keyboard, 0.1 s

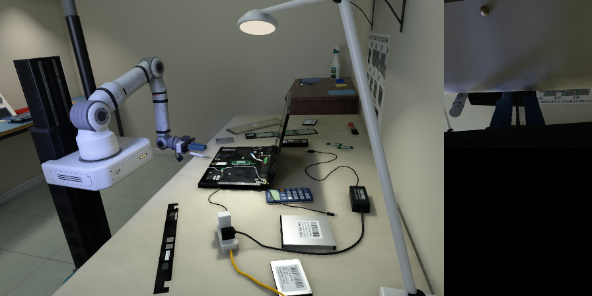R -136 490 1338, 91 7 -40, 40 1 91, 14. Base. Camera 505, -3 35 94, 100 9 0

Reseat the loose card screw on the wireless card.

> f2
